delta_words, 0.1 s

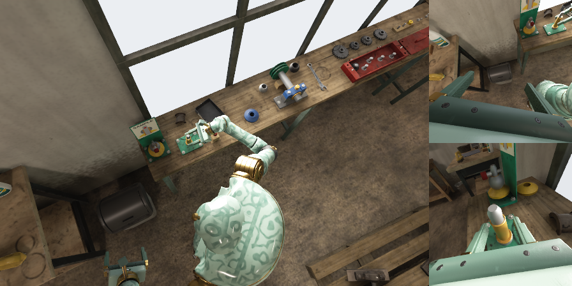R -88 1287 476, -84 48 -25, -29 0 96, 54. L -282 996 -74, -34 74 57, 93 35 10, 110. Base. Camera 1355, 4 94 33, 100 -4 0

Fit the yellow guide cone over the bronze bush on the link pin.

R right 1 up 2 tipaway 0 L right 0 B500500500
